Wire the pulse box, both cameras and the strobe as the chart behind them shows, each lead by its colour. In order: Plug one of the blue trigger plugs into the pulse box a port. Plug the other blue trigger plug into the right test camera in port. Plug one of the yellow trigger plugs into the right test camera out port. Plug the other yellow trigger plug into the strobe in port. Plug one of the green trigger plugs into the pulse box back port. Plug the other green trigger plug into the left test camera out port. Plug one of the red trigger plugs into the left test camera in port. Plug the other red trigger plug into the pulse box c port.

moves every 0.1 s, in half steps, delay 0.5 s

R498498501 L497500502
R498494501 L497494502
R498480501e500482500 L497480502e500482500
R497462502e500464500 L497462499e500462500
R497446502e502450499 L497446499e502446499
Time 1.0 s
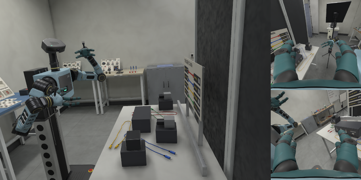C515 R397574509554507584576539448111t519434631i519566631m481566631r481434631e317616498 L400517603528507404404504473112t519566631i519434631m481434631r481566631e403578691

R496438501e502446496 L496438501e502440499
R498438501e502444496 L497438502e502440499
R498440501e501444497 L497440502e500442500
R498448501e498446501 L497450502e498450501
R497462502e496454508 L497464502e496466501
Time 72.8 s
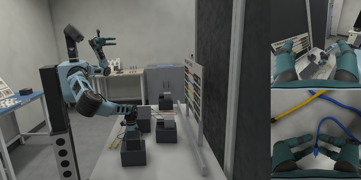C515 R485650488500600500564500576011t519486609i519514609m481515609r481486609e447562431 L448499577559507419419504442112t519566631i519434631m481434631r481566631e421560660

R498498500
Rt500505500i500495500m500501500r500499500
Rt500505500i500495500
Rt500505500i500495500
Rt500501499i500499499m500499499r500501499
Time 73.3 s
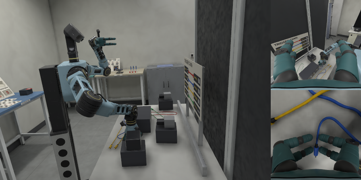C515 R485650488500600500564500576010t519487609i519513609m481514609r481487609e447562431 L448499577558507419419504442112t519566631i519434631m481434631r481566631e421560660

Rt500505496i500492494m500491495r500508495
Rt500509492i500486488m500485490r500514490
Rt500512490i500482484m500483486r500517486
Rr500516487
Ri500485486m500485487r500515488
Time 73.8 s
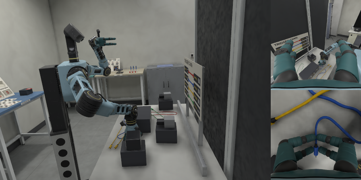C515 R485650488500600500564500576000t519493610i519508610m481513609r481487609e447562431 L448499577559507419419504442112t519566631i519434631m481434631r481566631e421560660

Rt500508494i500488490m500488491r500512491
Rt500506496i500490493m500490494r500509494
Rt500504497i500493495m500493496r500506496
Rt500502498i500496497m500496498r500504498
R498498502t500502499i500497498m500497498r500503499
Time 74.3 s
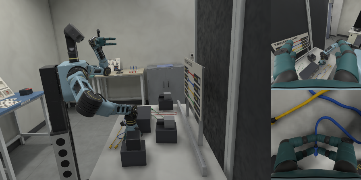C515 R485650488500600500564500576000t519495608i519506608m481510608r481491607e447562431 L448499577559507419419504442112t519566631i519434631m481434631r481566631e421560660

hold
hold
hold
hold
R500500500t500502498i500497497m500497498r500503498
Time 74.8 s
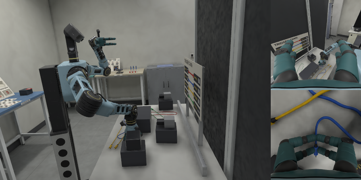C515 R485650488500600500564500576000t519494608i519506609m481510608r481490608e447562431 L448499577559507419419504442112t519566631i519434631m481434631r481566631e421560660

Rt500497499i500502499m500500499r500500499
Rt500493500i500507500m500503500r500497500
R498500500t500492500i500508500m500504500r500496501
Rt500493500i500507500r500496501
Rt500497500i500504500
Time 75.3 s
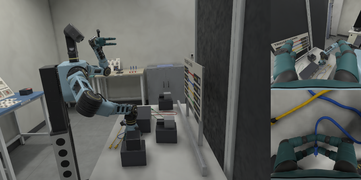C515 R485650488500600500564500576000t519494609i519507609m481511609r481490608e447562431 L448499577558507419419504442112t519566631i519434631m481434631r481566631e421560660

Ri500501500
hold
hold
R498496502
hold
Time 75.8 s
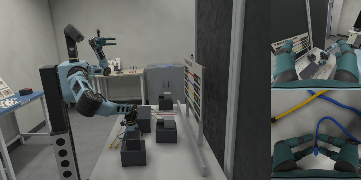C515 R486650488500600500564500576012t519486609i519514609m481514609r481486609e447562431 L448499577559507419419504442112t519566631i519434631m481434631r481566631e421560660

hold
R498498500
hold
hold
Rt500505500i500495500m500495500r500505500
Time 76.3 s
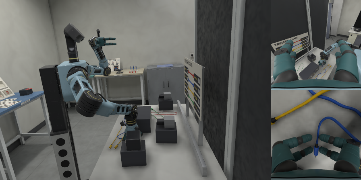C515 R485650488500600500564500576014t519485609i519515609m481515609r481485609e447562431 L448499577559507419419504442112t519566631i519434631m481434631r481566631e421560660

hold
Rt500505500i500495500r500505500
Rt500505500i500495500m500495500r500505500
Rt500505500i500495500m500501500r500499500
Rt500505500i500495500m500501500r500499499
Rt500505500i500495500
Rt500505500i500494500
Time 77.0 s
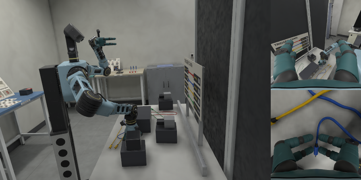C515 R485650488500600500564500576007t519488609i519512609m481512609r481488609e447562431 L448499577559507419419504442112t519566631i519434631m481434631r481566631e421560660

Ri500498499
Rt500504496i500494495m500495497r500505498
Rt500504495i500493494m500494497
Rr500505498
hold
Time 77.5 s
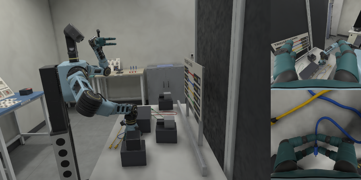C515 R485650488500600500564500576000t519494610i519508610m481512609r481488609e447562431 L448499577559507419419504442112t519566631i519434631m481434631r481566631e421560660

hold
hold
hold
hold
hold
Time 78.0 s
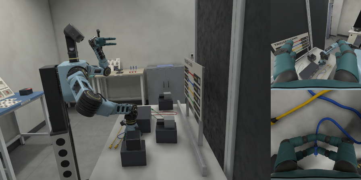C515 R485650488500600500564500576000t519494610i519507610m481509608r481490608e447562431 L448499577559507419419504442112t519566631i519434631m481434631r481566631e421560660

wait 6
R498502500
hold
hold
hold
hold
hold
R498502500
hold
hold
hold
R498500500
hold
hold
hold
R498500500
hold
hold
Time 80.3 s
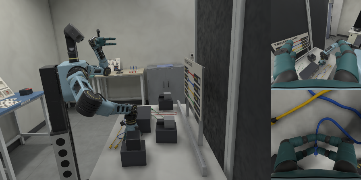C515 R485650488500600500564500577000t519494610i519507610m481509608r481490608e447562431 L448499577559507419419504442112t519566631i519434631m481434631r481566631e421560660

hold
Rt500504497m500497499
Rt500500498i500498497m500500499r500500499
Rt500493499i500505498m500505501r500496500
R498502500t500490499i500509499m500507501r500493501
Rt500489500i500510499m500507501r500493501
Rt500494500i500506500m500505501
Rr500498500
Rm500501500
hold
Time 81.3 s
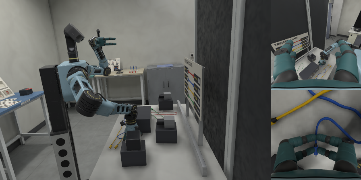C515 R485650488500600500564500576000t519493609i519508609m481510608r481489608e447562431 L448499577559507419419504442112t519566631i519434631m481434631r481566631e421560660

hold
Rt500505500i500495500m500495500r500505500
hold
Rt500505500i500495500m500495500r500505500
Rt500505500i500495500m500495500r500505500
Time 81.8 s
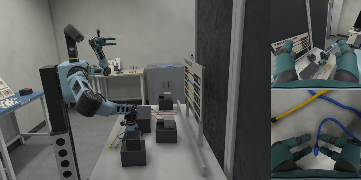C515 R485650488500600500564500576017t519483609i519517609m481517609r481483609e447562431 L448499577559507419419504442112t519566631i519434631m481434631r481566631e421560660

Rt500505500i500495500m500495500r500505500
Rt500505500i500495500m500501500r500499500
Rt500505500i500495500m500501499
Rt500505500i500495500m500501499r500499499
Rt500505500i500494500
Rt500501498i500498498m500499499r500501499
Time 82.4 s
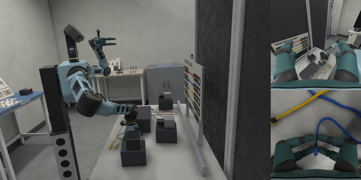C515 R485650488500600500564500576004t519490609i519511609m481512609r481488609e447562431 L448499577559507419419504442112t519566631i519434631m481434631r481566631e421560660

Rt500506494i500491492m500491495r500509495
R498502500t500510490i500484485m500485489r500515489
Rt500511491
Rt500509493i500487489m500490493r500510493
hold
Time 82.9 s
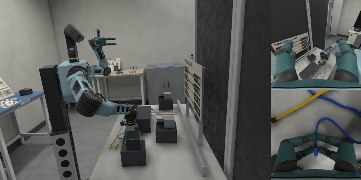C515 R485650488500600500564500576000t519494611i519508611m481513609r481487609e447562431 L448499577559507419419504442112t519566631i519434631m481434631r481566631e421560660

Rt500509493i500486489m500489492r500511492
hold
Rt500510492i500485487m500488491r500512491
hold
Rm500487490r500513490
Rt500511491i500484486
R498502502i500484485m500486489r500514489
Rt500511490i500483484
Rm500486488r500515488
hold
R498502500
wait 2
R498498500
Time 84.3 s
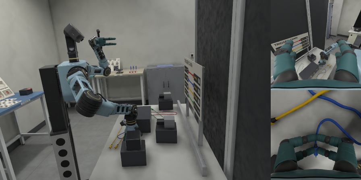C515 R485650488500600500564500576000t519495609i519506609m481509607r481491607e447562431 L448499577559507419419504442112t519566631i519434631m481434631r481566631e421560660

R498492500
R498486500
R498480502
R498484502
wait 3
R502496502504496499500
R505492505511492496500
R510486510517488495500
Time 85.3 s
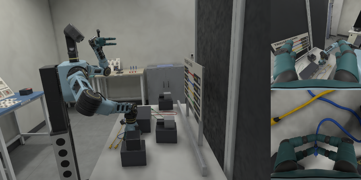C515 R485647488500600500564500577000t519495609i519506609m481509607r481491608e446561430 L448499577559507419419504442112t519566631i519434631m481434631r481566631e421560660

R514484513521484496500
R518482515525482494500
R519482518530478493500
R521480518532478490500
R523478520533476488500
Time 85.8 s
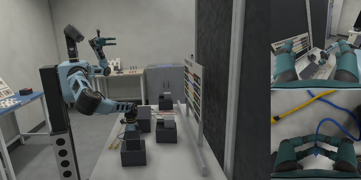C515 R486647489501600504562496578000t519495609i519506609m481509607r481491608e446560430 L448499577558507419419504442112t519566631i519434631m481434631r481566631e421560660

R525478521535476486500
R527480521535474486500m500485488
R527482521535476484500
R527484521534476482500
R525486521534478482500
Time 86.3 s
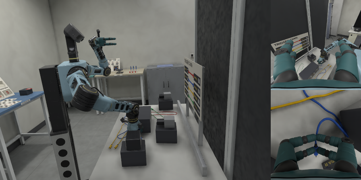C515 R491643493504597524550477584000t519495609i519506609m481509607r481491608e444555428 L448499577558507419419504442112t519566631i519434631m481434631r481566631e421560660

R523490518532480481500
R522494516528484481500
R520498516526486482500
R516500513521488485500
R510500512516490489500
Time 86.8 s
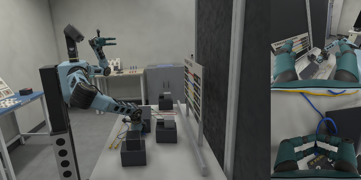C515 R497639498507587549530451582000t519495609i519506609m481509608r481491608e443552427 L448499577558507419419504442112t519566631i519434631m481434631r481566631e421560660

R505498507510494492500
R501498504
hold
hold
hold
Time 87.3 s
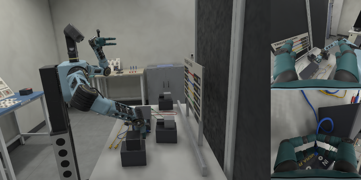C515 R501638502511575566514433573000t519495609i519506609m481509608r481491608e444554428 L448499577559507419419504442112t519566631i519434631m481434631r481566631e421560660

R503500505
R508500510
R512500514
R513500517
R512502514
R510500512500500500500
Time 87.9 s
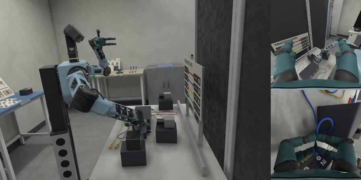C515 R502638503511572568511431571000t519495609i519506609m481509608r481491608e444555428 L448499577559507419419504442112t519566631i519434631m481434631r481566631e421560660

R504500509
hold
hold
hold
R504498499
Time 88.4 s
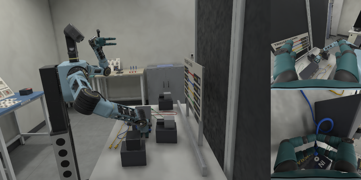C515 R505638506511572568511431571000t519495609i519506609m481509608r481491608e445559429 L448499577559507419419504442112t519566631i519434631m481434631r481566631e421560660

R508498499
R513498498
R513498498
R513498498500500500500
R511498498
R506500499
hold
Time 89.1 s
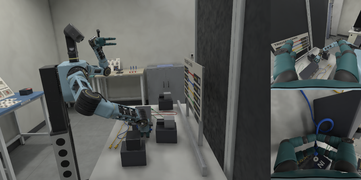C515 R506638506511572568511431571000t519495609i519506609m481509608r481491608e446560430 L448499577559507419419504442112t519566631i519434631m481434631r481566631e421560660

hold
hold
R504498499
R511498498
R516498499
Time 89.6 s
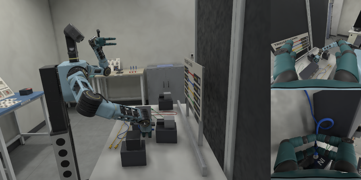C515 R509638506511572568511431571000t519495609i519506609m481509608r481491608e447562431 L448499577559507419419504442112t519566631i519434631m481434631r481566631e421560660

R517498497i500483485
R517498497
R515496497
R513496498
hold
R500498498
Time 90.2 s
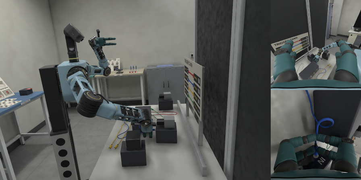C515 R511638506510572568511431571000t519495609i519506609m481509608r481491608e447563432 L448499577559507419419504442112t519566631i519434631m481434631r481566631e421560660

R492498499
hold
hold
hold
hold
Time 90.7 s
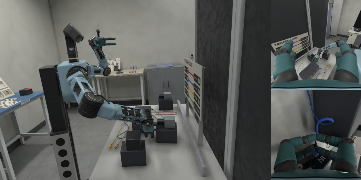C515 R513638506510572568511431571000t519495609i519506609m481509608r481491608e448564433 L448499577559507419419504442112t519566631i519434631m481434631r481566631e421560660

R484498501
R473498501
R467498502
R467498502
R471498503
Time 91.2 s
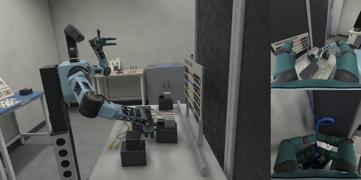C515 R513638506511572568511431571000t519495609i519506609m481509608r481491608e448564432 L449499577559507419419504442112t519566631i519434631m481434631r481566631e422560660

R473498505
hold
R487498502
hold
hold
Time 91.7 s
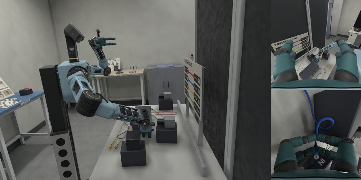C515 R508638506511572568511431571000t519495609i519506609m481509608r481491608e446561431 L448499577558507419419504442112t519566631i519434631m481434631r481566631e422560660

hold
R510500502500502500500
R518500501
R522500500500504500500
R518498499
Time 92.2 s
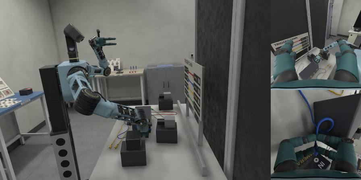C515 R505638506511572568511431571000t519495609i519506609m481509608r481491608e445559430 L448499577558507419419504442112t519566631i519434631m481434631r481566631e421560660

R516498499
R514498499
hold
hold
hold
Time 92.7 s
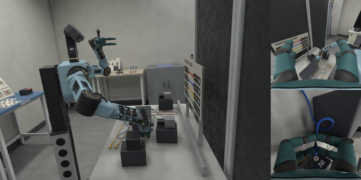C515 R508638506511572568512431571000t519495609i519506609m481509608r481491608e446561430 L448499577559507419419504442112t519566631i519434631m481434631r481566631e421560660

hold
R504498499
R511498496
R515498497
R515498495
R515498495500500498500
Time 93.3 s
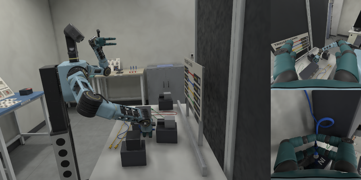C515 R510638506512572568512431571000t519495609i519506609m481509608r481491608e447562431 L448499577559507419419504442112t519566631i519434631m481434631r481566631e421560660

R515498495
hold
R509498497
R500498498
R492498499
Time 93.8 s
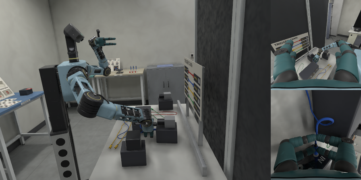C515 R512638506511572568512431571000t519495609i519506609m481509608r481491608e448564432 L448499577559507419419504442112t519566631i519434631m481434631r481566631e421560660

R490498498
hold
hold
hold
R484498501
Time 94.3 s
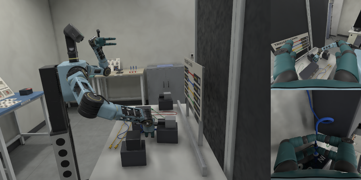C515 R513638505512572568512431571000t519495609i519506609m481509608r481491608e448564432 L448499577558507419419504442112t519566631i519434631m481434631r481566631e421560660

R475498504
R467498504
R464498506
R469498505500500502500
R473500505
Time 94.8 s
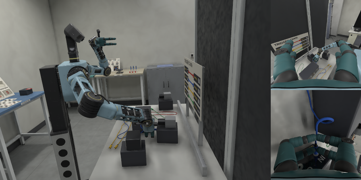C515 R513638505512572568512431571000t519495609i519506609m481509608r481491608e448564432 L449499577559507419419504442112t519566631i519434631m481434631r481566631e422560660

R481500503
hold
hold
hold
hold
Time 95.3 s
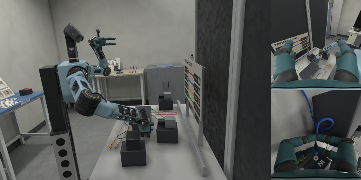C515 R507638506512572568512431571000t519495609i519506609m481509608r481491608e446561430 L448499577558507419419504442112t519566631i519434631m481434631r481566631e421560660

R504498501498502498500
R510498502499506496500
R512500502499508494500
R514500502499508494500
R514500501
R514498499
